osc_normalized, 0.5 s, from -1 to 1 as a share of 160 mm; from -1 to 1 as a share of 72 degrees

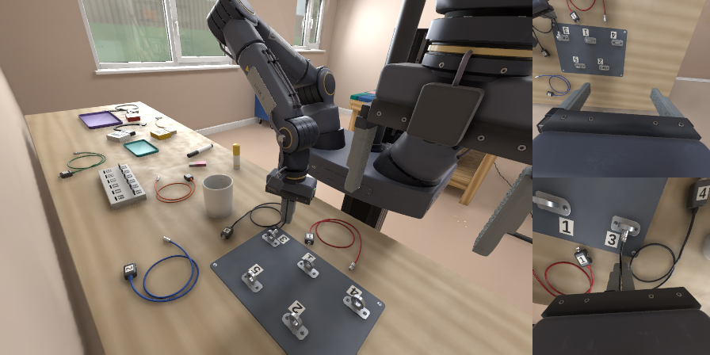R 371 -10 32, 0 0 -100, 36 -93 0, 2. L 514 249 292, 0 0 -100, 0 100 0, 110. Base. Camera 751 281 426, -61 -60 -51, -72 69 5

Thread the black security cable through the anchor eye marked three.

[0.166, 0.019, -0.019, 0.000, 0.002, -0.072, 1.00, 0.000, 0.000, 0.000, 0.000, 0.000, 0.000, -1.00, 0.000, 0.000, 0.000]
